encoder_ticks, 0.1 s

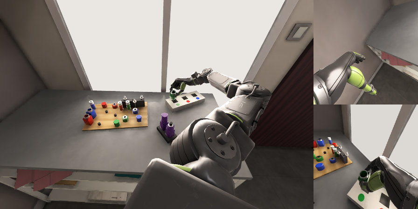R joints 110 115 -118 62 142 -55 -41, 264 -704 109, 34 40 -85, 89 -42 16, 18, tips 15 24 125, 16 69 126, 6 44 66, -10 41 59, -22 41 54. L joints 65 18 -40 93 32 -103 40, 579 111 232, 0 0 -100, -100 0 0, 96, tips 15 12 123, 21 -106 124, 4 -106 125, -13 -107 122, -28 -104 102. Torso joints 388. Base. Head -63 41. Camera 60 -78 584, 35 -67 -66, -89 -46 0
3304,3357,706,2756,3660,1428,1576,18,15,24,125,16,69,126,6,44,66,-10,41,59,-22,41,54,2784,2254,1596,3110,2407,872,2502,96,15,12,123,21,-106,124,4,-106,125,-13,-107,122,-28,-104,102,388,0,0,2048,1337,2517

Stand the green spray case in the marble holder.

3315,3347,696,2717,3645,1413,1708,3,16,30,124,16,63,125,6,44,67,-10,41,58,-21,41,54,2783,2254,1596,3110,2406,873,2503,96,15,12,123,21,-106,124,4,-106,125,-13,-107,122,-28,-104,102,389,0,0,2048,1338,2517
